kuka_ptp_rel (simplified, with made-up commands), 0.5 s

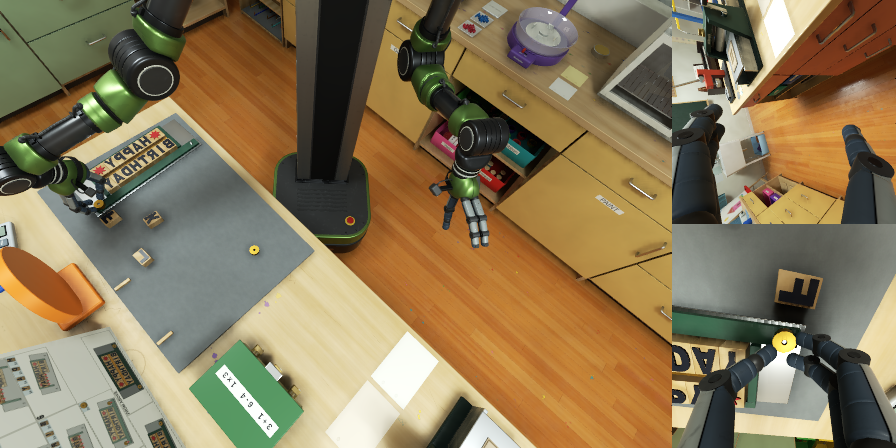R joints 53 34 45 -16 -114 -27, 370 -649 38, 3 -1 -100, 88 -47 3, 14, tips 0 -16 144, 12 21 148, -12 9 144. L joints 10 -12 124 0 -100 -1, 495 294 176, 77 14 -62, -61 -9 -78, 126, tips 0 75 145, 12 -74 147, -12 -74 147. Torso joints 691. Base. Camera 793 -92 869, -41 10 -91, 2 99 10

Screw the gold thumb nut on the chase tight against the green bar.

R: PTP_REL {A1 -3.27, A2 -7.45, A3 13.68, A4 -17.23, A5 11.62, A6 -37.78}
R: GRIP(26.2)
R: SET_thumb({thumb_x 0.0, thumb_y -5.5, thumb_z 1.2})
R: SET_index({index_x 0.0, index_y 3.0, index_z -0.6})
R: SET_middle({middle_x 0.0, middle_y 9.2, middle_z 1.9})
L: PTP_REL {A1 -0.07, A2 -0.03, A3 0.05, A4 -0.03, A5 -0.01, A6 0.06}
